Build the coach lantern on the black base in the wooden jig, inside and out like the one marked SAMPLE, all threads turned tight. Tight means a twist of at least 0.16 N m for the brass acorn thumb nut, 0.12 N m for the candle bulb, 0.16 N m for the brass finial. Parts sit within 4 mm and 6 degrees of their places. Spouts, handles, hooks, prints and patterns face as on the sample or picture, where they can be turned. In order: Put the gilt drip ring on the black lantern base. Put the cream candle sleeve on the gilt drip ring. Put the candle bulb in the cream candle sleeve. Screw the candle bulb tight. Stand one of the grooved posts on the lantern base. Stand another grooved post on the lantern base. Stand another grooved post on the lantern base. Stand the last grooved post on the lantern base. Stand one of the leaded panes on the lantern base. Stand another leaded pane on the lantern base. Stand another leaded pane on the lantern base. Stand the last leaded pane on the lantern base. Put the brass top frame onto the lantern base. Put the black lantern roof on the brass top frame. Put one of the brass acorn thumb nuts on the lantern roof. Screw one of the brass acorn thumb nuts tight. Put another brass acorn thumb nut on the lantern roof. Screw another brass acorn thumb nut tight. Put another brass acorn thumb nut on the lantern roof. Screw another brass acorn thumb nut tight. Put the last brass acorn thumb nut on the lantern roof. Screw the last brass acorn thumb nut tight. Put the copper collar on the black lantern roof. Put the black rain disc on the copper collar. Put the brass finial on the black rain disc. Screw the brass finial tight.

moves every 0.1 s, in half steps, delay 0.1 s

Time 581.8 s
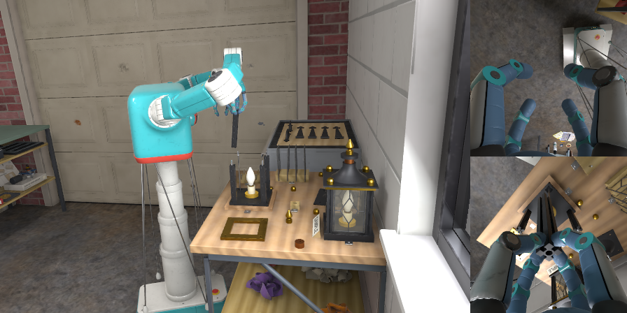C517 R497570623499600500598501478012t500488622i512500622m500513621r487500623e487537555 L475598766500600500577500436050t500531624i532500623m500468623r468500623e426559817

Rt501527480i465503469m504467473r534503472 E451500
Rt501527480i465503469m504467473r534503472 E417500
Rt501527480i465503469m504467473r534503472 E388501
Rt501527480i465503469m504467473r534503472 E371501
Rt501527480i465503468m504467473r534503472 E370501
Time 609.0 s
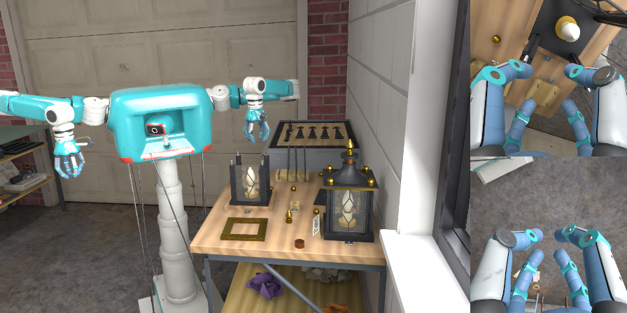C517 R349606558500600500427500432022t500482623i518500624m500518624r483500623e285543591 L515598618500600500451500413050t500531624i532500623m500468623r468500623e557559675

E668502
E670502
E665502
E653501
E635501
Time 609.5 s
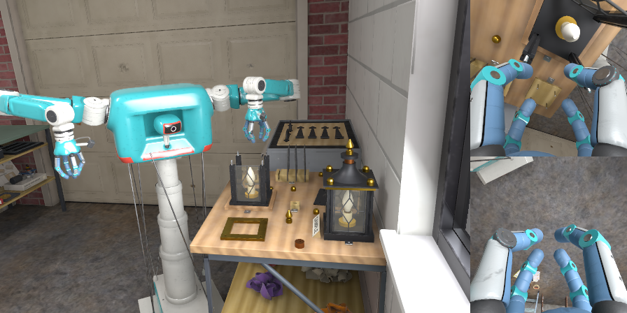C517 R349606558500600500427500432022t500482623i518500624m500518624r483500623e285543591 L515598618500600500451500413050t500531624i532500623m500468623r468500623e557559675

E610501
E582501
E550500
hold
hold
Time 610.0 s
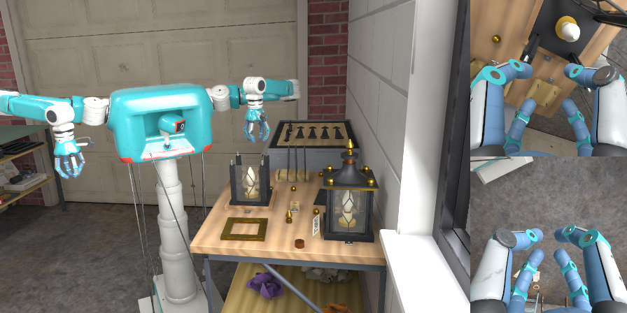C517 R349606558500600500427500432022t500482623i518500624m500518624r483500623e285543591 L515598618500600500451500413050t500531624i532500623m500468623r468500623e557559675

hold
hold
hold
hold
L511502513500490500500t500496500i498500501m500503500r503500500
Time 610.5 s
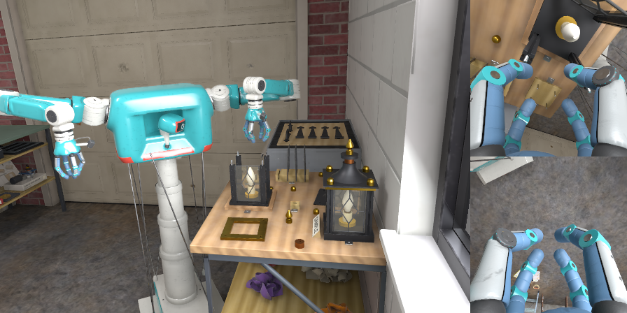C517 R349606558500600500427500432022t500482623i518500624m500518624r483500623e285543591 L515598618500600500451500413050t500531624i532500623m500468623r468500623e557559675

L527508527500480500500t500494500i490500501m500511500r511500500
L539512539500472500500t500494500i489500500m500508500
L549516546500468500500t500494500i494500500r506500500
L552518551500466500500t500498499i497500499m500503499r502500499
L554518551500466500500t500491497i489500496m500512496r511500496
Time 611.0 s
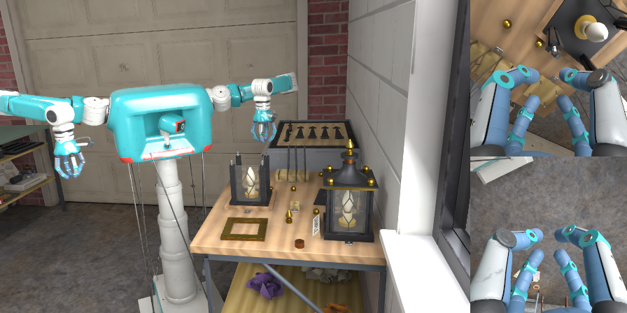C517 R349606558500600500427500432022t500482623i518500624m500518624r483500623e285543591 L525602626500600500471500404034t500524624i523500623m500476623r477500623e556553690

L554516551500464500500t500497500i498500500m500503500r502500500
L554516549500464500500t500493498i491500497m500509497r509500497
L552518549499464498500t500502501i502500501m500498501r498500501
L552518549499466498500t500502501i503500501m500497501r497500501
L554518551500466500500
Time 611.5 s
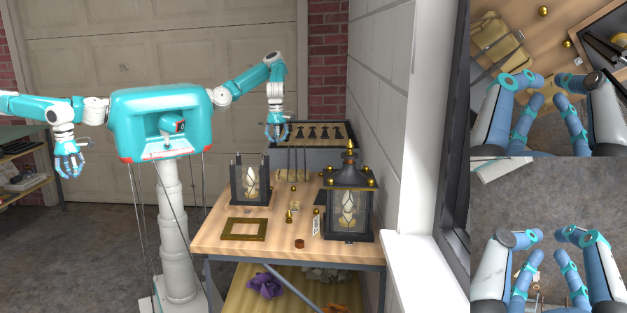C517 R349606558500600500427500432022t500482623i518500624m500518624r483500623e285543591 L539607639500600500504500400022t500519622i517500622m500483622r483500621e545531707

L554518551500464500500
L554518551500464500500
L554518549500464500500
L552518549500464500500
L549516548500466500500
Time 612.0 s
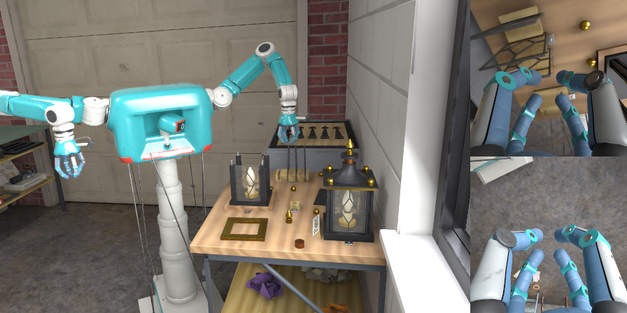C517 R349606558500600500427500432022t500482623i518500624m500518624r483500623e285543591 L554613652500600499537500407028t500521623i520500623m500480623r480500623e537521711

L541512538502472499500
L528508526502478499500
L514504514500488500500
hold
hold
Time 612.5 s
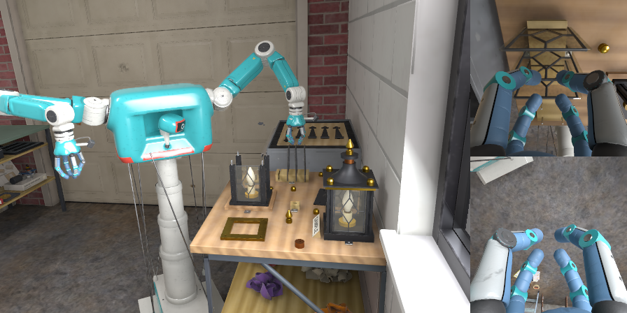C517 R349606558500600500427500432022t500482623i518500624m500518624r483500623e285543591 L562616660500600500554500416028t500521623i520500623m500480623r480500623e535519712

hold
L499512503
L498526505
L498534505
L499534504
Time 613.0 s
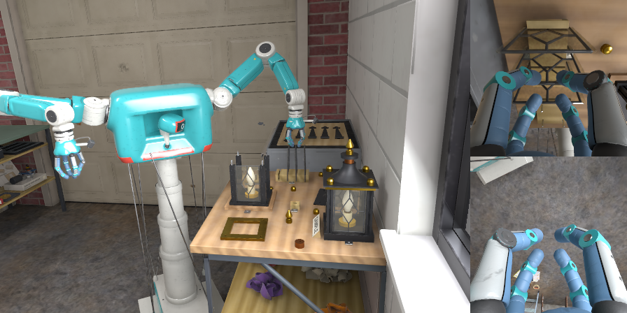C517 R349606558500600500427500432022t500482623i518500624m500518624r483500623e285543591 L562619660500600500554500416028t500521623i520500623m500480623r480500623e536520711

L499526503
L500518500
L500508500
hold
hold
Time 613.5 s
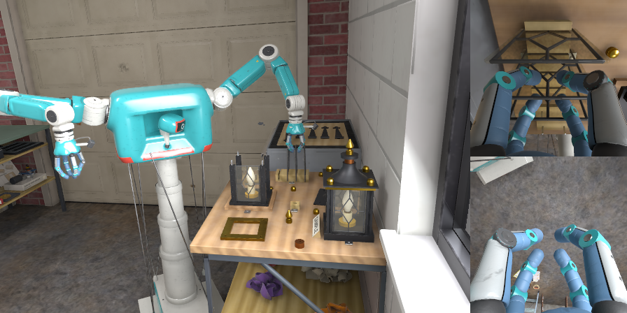C517 R349606558500600500427500432022t500482623i518500624m500518624r483500623e285543591 L562625661500600500554500416028t500521623i520500623m500480623r480500623e539523710

Lt500496500i496500500m500504500r503500500
Lt500495500r504500500
Lt500495500i496500500m500505500r504500500
Lt500495500i495500500m500505500r504500500
Lt500495500i495500500m500505500r504500500
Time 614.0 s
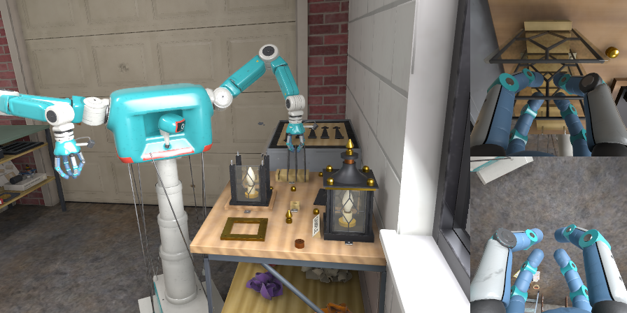C517 R349606558500600500427500432022t500482623i518500624m500518624r483500623e285543591 L562625660500600500554500416019t500516623i517500623m500484623r483500623e539523710

Lt500495500i495500500m500505500r504500500
Lt500495500i495500500m500505500r505500500
Lt500495500i495500500m500505500r505500500
Lt500495500i495500500m500505500r505500500
Lt500500499i495500500m500501500r505500500
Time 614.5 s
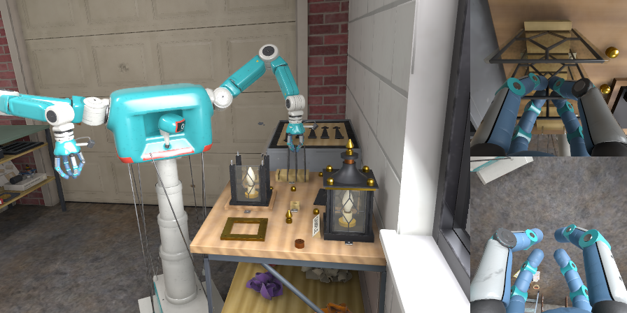C517 R349606558500600500427500432022t500482623i518500624m500518624r483500623e285543591 L562625660500600500554500416007t500509624i510500623m500489624r489500623e539523710

L501498502500498500500t500498499i498500499m500503499r502500499
Lt500491495i489500494m500513493r511500494
Lt500485491i481500486m500521486r519500487
Lt500482488i476500482m500525482r523500483
L498496501t500483489i477500483r522500484
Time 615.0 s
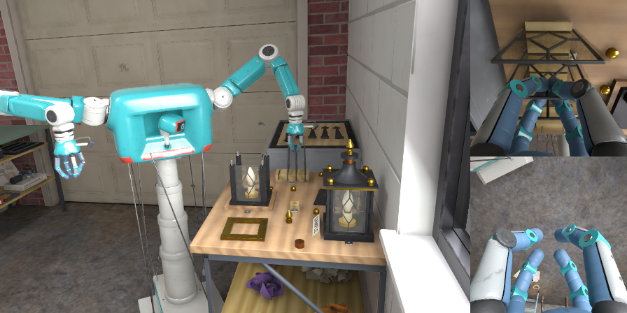C517 R349606558500600500427500432022t500482623i518500624m500518624r483500623e285543591 L562625661500600500555500416002t500507623i507500623m500492623r491500622e539523710

L498482501i478500484m500523484r521500485
L498466501t500484490r521500486
L498454501
L500446500
L500432500e471478519
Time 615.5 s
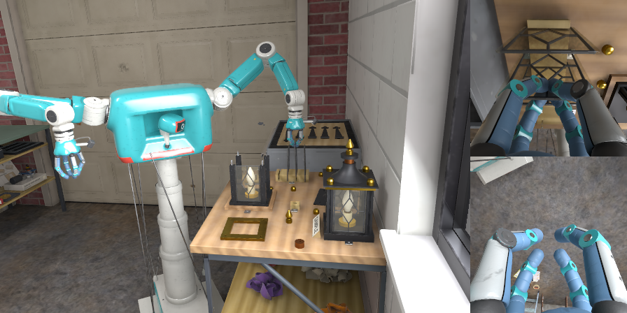C517 R349606558500600500427500432022t500482623i518500624m500518624r483500623e285543591 L562618661500600500555500416001t500507623i507500622m500492623r492500622e536520711

L500418500
L497414499
L495418498
L489426493e476488517
L486432490e487504524
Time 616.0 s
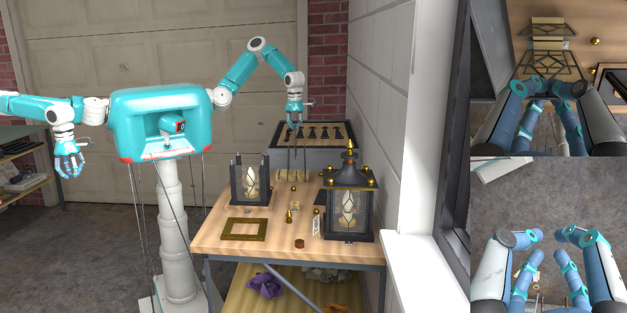C517 R349606558500600500427500432022t500482623i518500624m500518624r483500623e285543591 L561597660500600500555500416001t500507623i507500622m500492623r492500622e527513716

L483438487e499518526
L478444485e503518520
L474450482500502500500e507514512
L469454479e511516507
L465460474e513512500
